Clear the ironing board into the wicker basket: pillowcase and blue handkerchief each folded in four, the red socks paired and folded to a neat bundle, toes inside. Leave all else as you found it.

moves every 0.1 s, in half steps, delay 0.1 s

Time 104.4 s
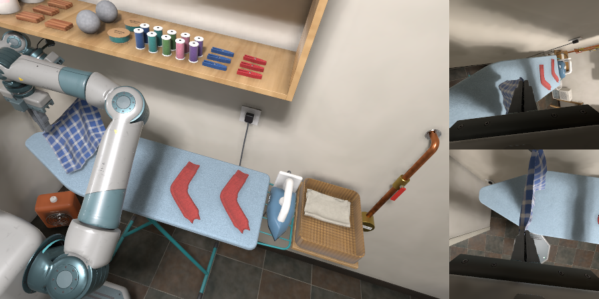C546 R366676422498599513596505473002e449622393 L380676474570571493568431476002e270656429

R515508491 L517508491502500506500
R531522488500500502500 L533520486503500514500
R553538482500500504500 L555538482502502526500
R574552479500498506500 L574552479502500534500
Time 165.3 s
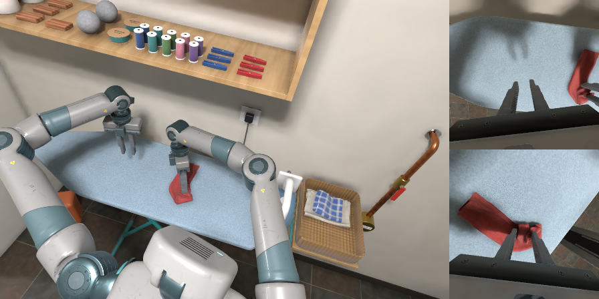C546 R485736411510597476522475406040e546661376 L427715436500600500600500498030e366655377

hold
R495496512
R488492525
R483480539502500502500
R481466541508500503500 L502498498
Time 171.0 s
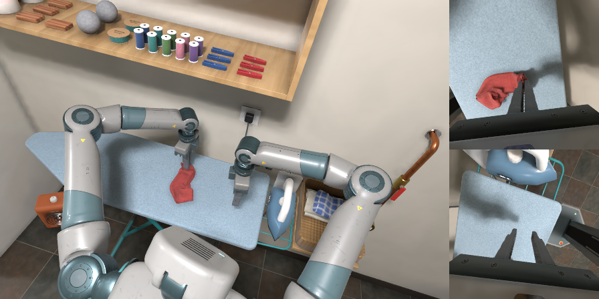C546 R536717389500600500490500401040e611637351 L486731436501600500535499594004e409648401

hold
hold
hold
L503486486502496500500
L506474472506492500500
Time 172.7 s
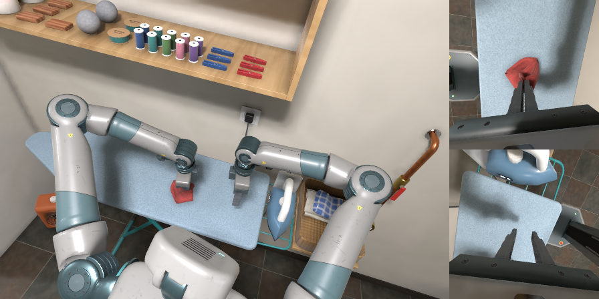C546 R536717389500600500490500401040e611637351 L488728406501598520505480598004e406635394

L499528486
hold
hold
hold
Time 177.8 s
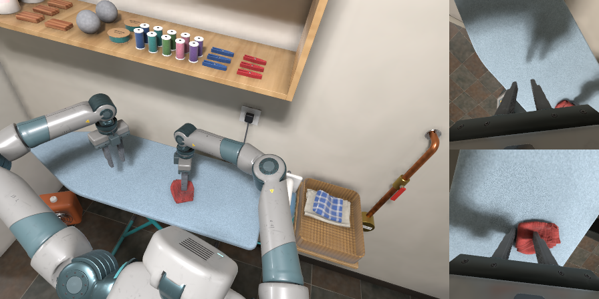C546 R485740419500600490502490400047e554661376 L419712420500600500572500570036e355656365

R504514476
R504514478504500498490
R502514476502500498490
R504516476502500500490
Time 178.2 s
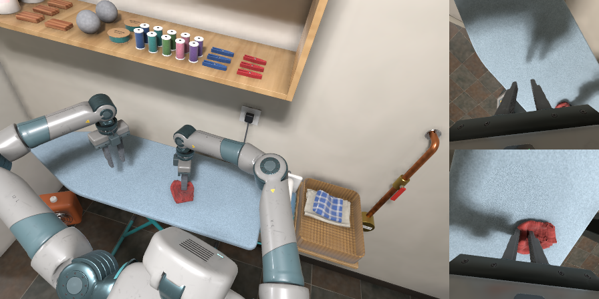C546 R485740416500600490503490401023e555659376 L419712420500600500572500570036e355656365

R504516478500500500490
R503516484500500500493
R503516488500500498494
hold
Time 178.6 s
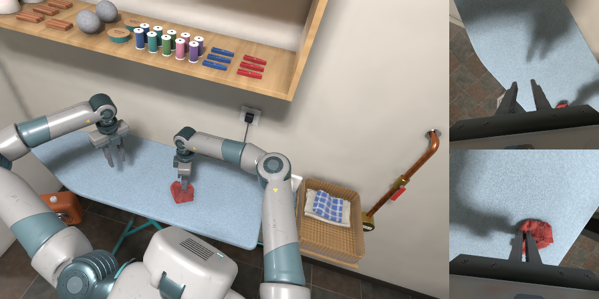C546 R485740414500600491502491400007e557658376 L419712420500600500572500570036e356656365

hold
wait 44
R503514492
R503502490
R503486490502498500500
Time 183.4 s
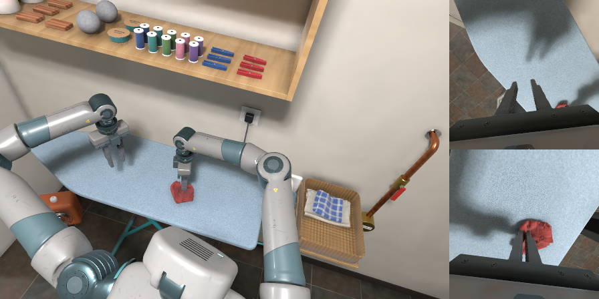C546 R485740414500600492502492400007e557657375 L419712420500600500572500570036e355656365

R503466488504498500500
R501446490506500500500
R501432490508500501500
R501426490508500501500
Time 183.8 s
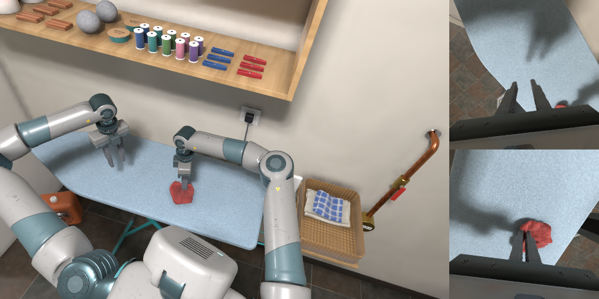C546 R486736413500600493503493400006e558654375 L419712420500600500572500570036e355656365

R503428492508500499500
R503428492
R501436492506500500500
R500446494
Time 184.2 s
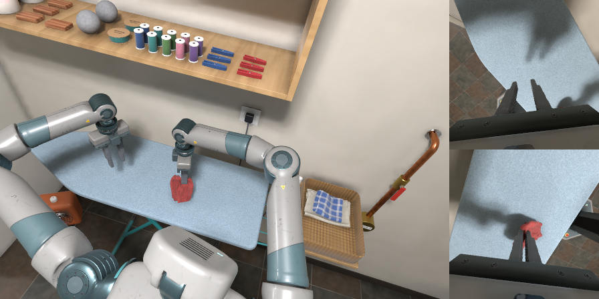C546 R486724412500600498503498400006e560646372 L419712420500600500572500570036e355656365

R500466494504500500500
hold
hold
hold
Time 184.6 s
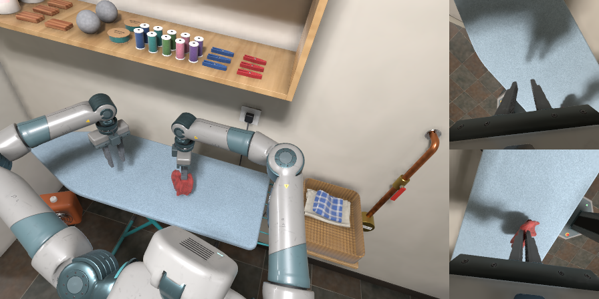C546 R485717411500600500503500400006e560642371 L419712420500600500572500570036e355656365

hold
hold
hold
hold
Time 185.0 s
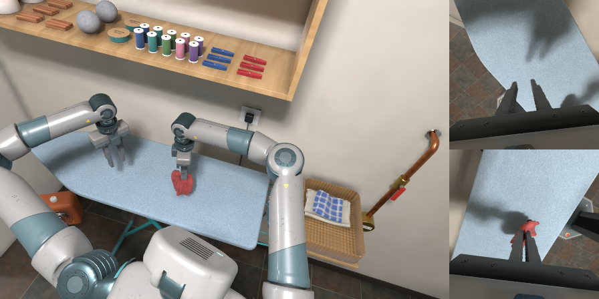C546 R485717412500600500503500400006e560642371 L419712420500600500572500570036e355656365

R502498498
hold
hold
hold
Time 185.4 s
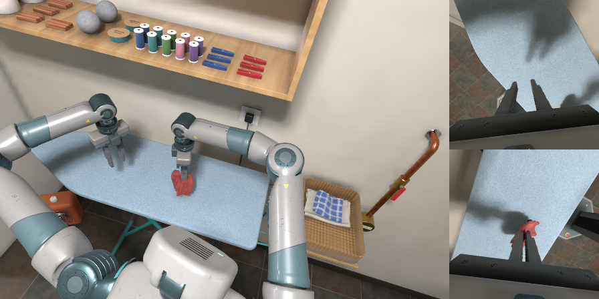C546 R485717412500600500503500400006e560642371 L419712420500600500572500570036e355656365

hold
hold
hold
hold
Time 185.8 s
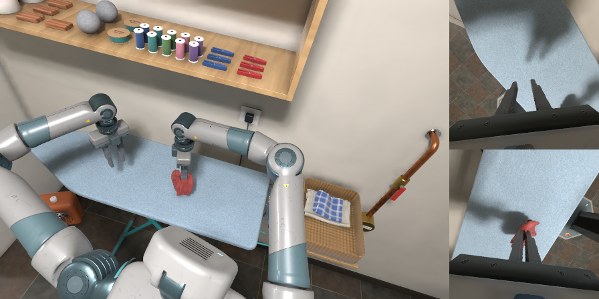C546 R486717412500600500503500400006e560642371 L419712420500600500572500570036e355656365

hold
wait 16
R515492487
R534486474500502500500
R563474456500504500500
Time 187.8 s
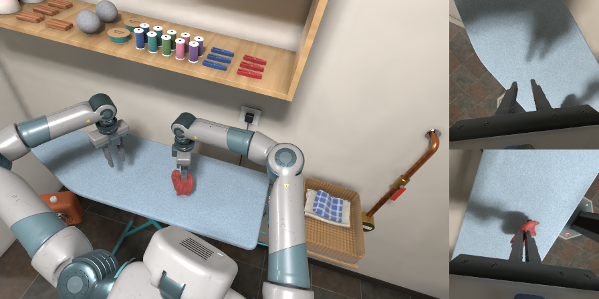C546 R486717411500600500503500400006e561642371 L419712420500600500572500570036e355656365

R586466440500506500500e592462470
R605458427500506500500e611456460
R616454420500506500500e620456450
R620452416500506500500e624462443
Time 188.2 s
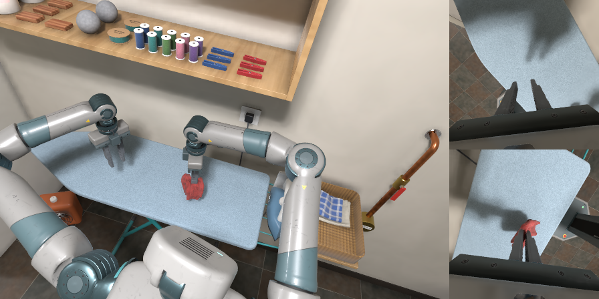C546 R498712403500600500500500400006e575636366 L419712420500600500572500570036e355656365

R622454414498508500500e623466434
R622456414498508500500
R624458417498508500500
R628462419498508500500
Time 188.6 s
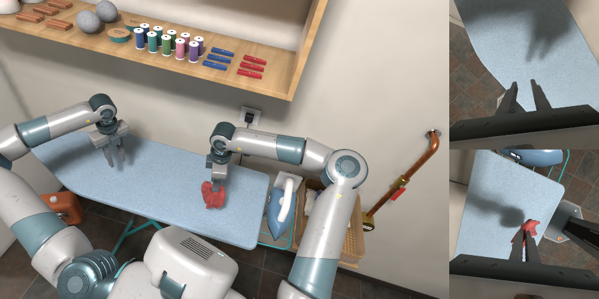C546 R518705390500600501496501400006e596629356 L419712420500600500572500570036e355656365

R630466421498508500500e617492410
R634470425498508500500e615500404
R635474427498508498500e611506398
R637478429498508498500e610518395
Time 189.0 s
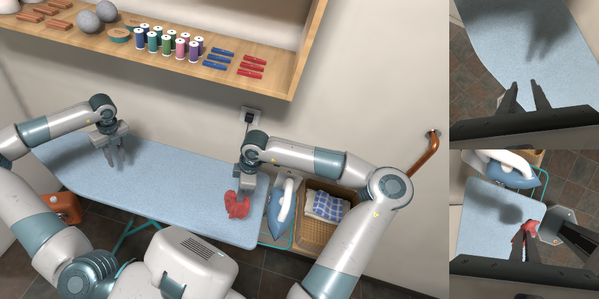C546 R539699377499600501492501400006e617628341 L419712420500600500572500570036e355656365

R639484432498508498500e604528391
R643488438496508500500e600538389
R646496444494510500500e592546390
R648502454492510501500e584556396
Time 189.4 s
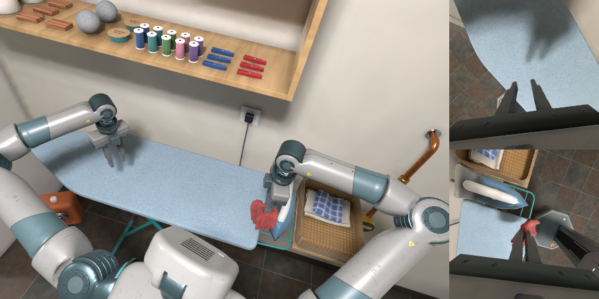C546 R562696367500600500488500401006e635631322 L419712420500600500572500570036e355656365

R649510460490510501500e573562403
R650516471488508501500e562562412
R652522477486508501500e550560423
R652526483486508501500e541558435
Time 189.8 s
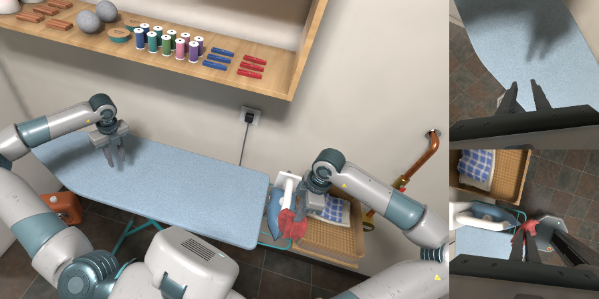C546 R587698360498600495482495402006e649641305 L419712420500600500572500570036e355656365

R649532486484508501500e532554446
R641540496484508501500e522546465
R630546505482508503500
R613554518480506503500
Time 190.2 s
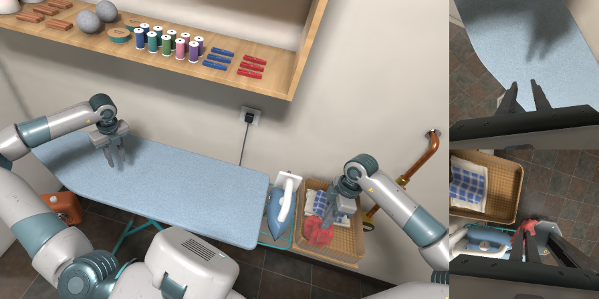C546 R611703358496599487478486403006e655650294 L420712420500600500572500570036e355656365

R598562529480506503500
R583568540480504503500
R571570545480504503500
R557562540484504501500
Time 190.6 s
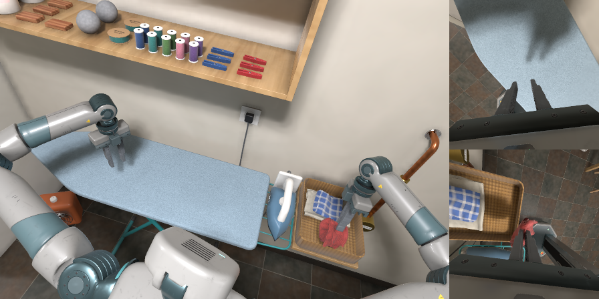C546 R628712363492597476476474406006e656656297 L420712420500600500572500570036e355656365

R544550533488502501500
R527530520492502499500
hold
hold
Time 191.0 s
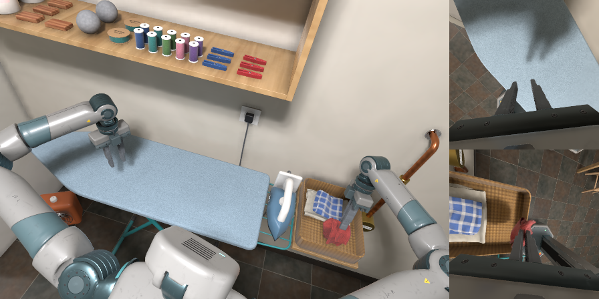C546 R637722369490594467475466410006e654659306 L420712420500600500572500570036e355656365

hold
hold
hold
hold
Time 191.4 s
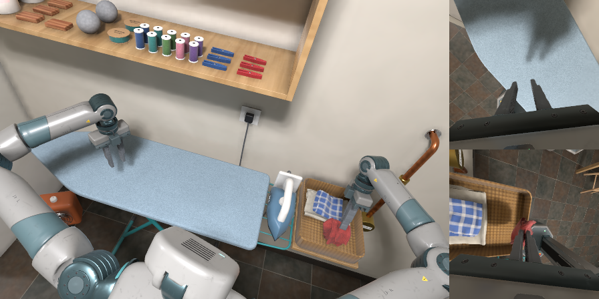C546 R637722369490594467474465410006e654659306 L420712420500600500572500570036e355656365

hold
R498496498
hold
hold
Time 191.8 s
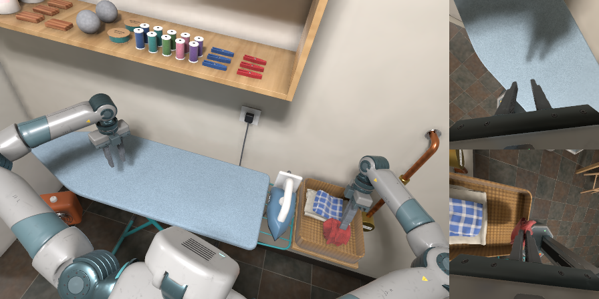C546 R637722369491594467474466410006e654659307 L420712420500600500572500570036e355656365

R498498500
hold
hold
hold
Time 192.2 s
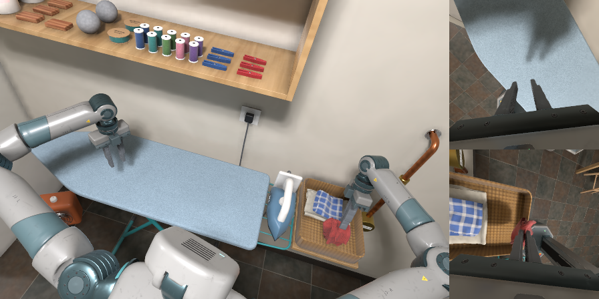C546 R637722369491594467474466410006e654659307 L420712420500600500572500570036e355656365

hold
R500516502
R502534506498500500500e495506518
R505558512496500502500
R507570517494500502500
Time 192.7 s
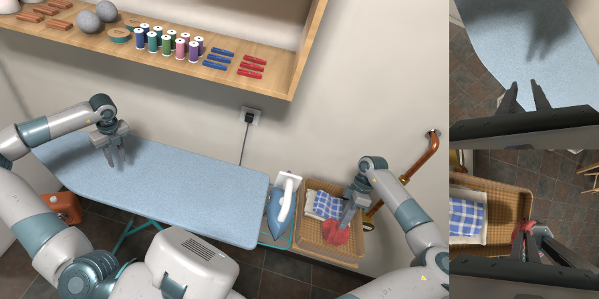C546 R637724370491594467474465410006e653660307 L420712420500600500572500570036e355656365

R507576517492500501500
R505572516492500501500
R507566521494500502500
R506562526
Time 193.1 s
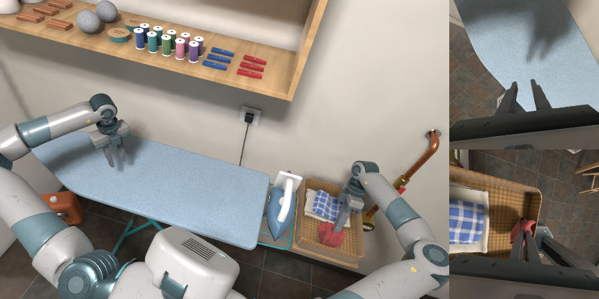C546 R638736373490592462474461412006e652664313 L420712420500600500572500570036e355656365

R510558535
R511556539500500500500
R513554543
R511552541
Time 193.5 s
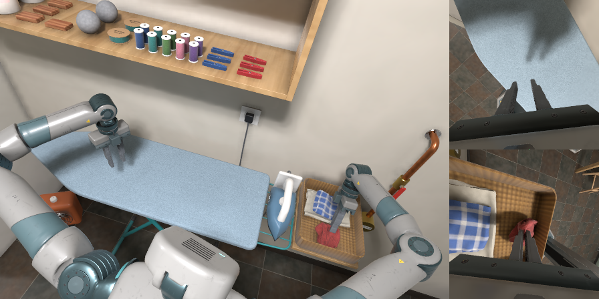C546 R639746378489591461475459412006e649670321 L420712420500600500572500570036e355656365

R510548535
R508542527502500500533
R505528516
hold
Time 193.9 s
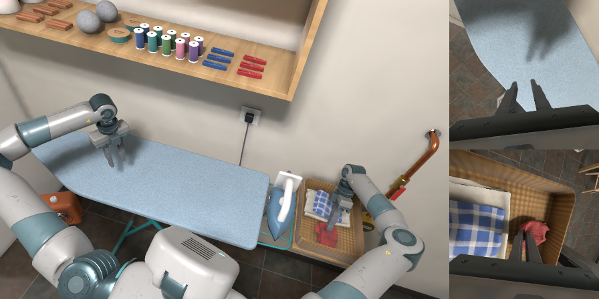C546 R641755385489591461475459412021e645675328 L420712420500600500572500570036e355656365

hold
hold
hold
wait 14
R502484504
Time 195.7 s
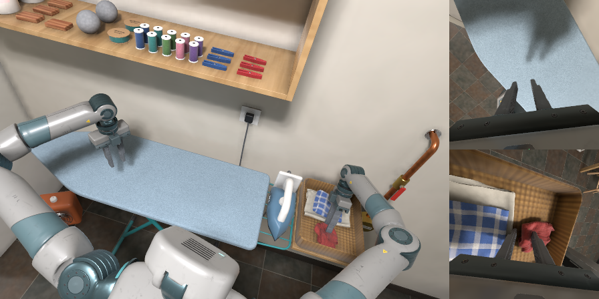C546 R641757386488591461475460412039e645676329 L420712420500600500572500570036e355656365

R503466510
R505446514504500498500e491468509
R503432512510500497500e500456496
R503414508519500493500e514448469
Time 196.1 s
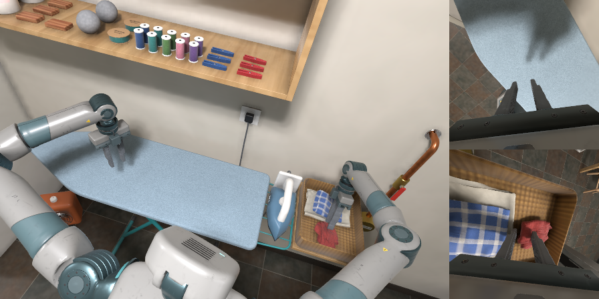C546 R642751388489592462475460412039e644674330 L420712420500600500572500570036e355656365

R500400500525500492500
R497390484529500492500
R491388463527500492500
R484390443525500494500
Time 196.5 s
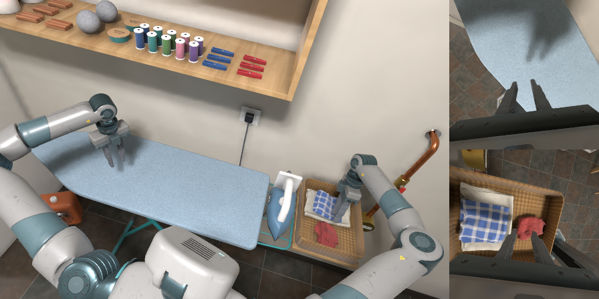C546 R642735388493597475473474407039e648664321 L419712420500600500572500570036e355656365

R479394428523500494500
R476394420520500495500
R476396416518500495500e525476396
R476398416516500495500e519478403
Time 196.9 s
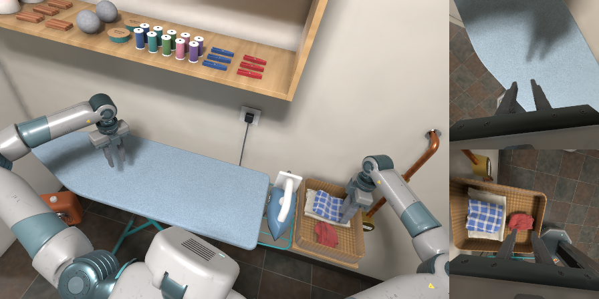C546 R639717376497599489473489404039e655658302 L420712420500600500572500570036e355656365

R478406420516500495500e514482415
R481422432512500497500
R486440449510500499500
R490464469
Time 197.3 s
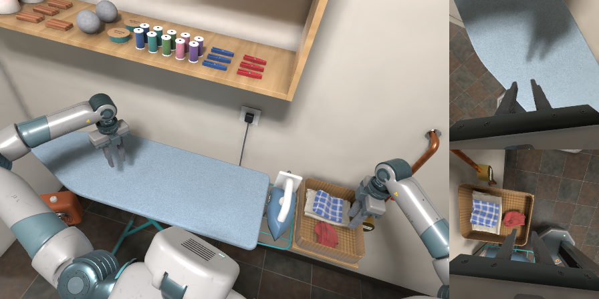C546 R635702364500600499473499404039e658655286 L420712420500600500572500570036e355656365

hold
hold
hold
hold
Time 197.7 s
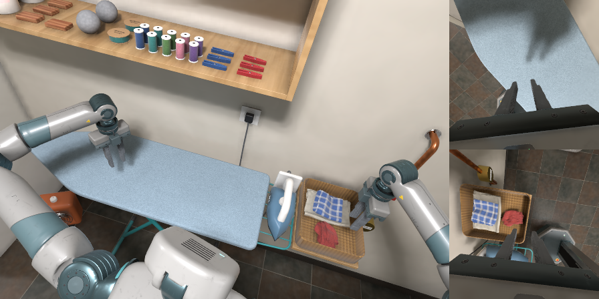C546 R634699362500600500473500404039e658655283 L420712420500600500572500570036e355656365

hold
hold
hold
hold
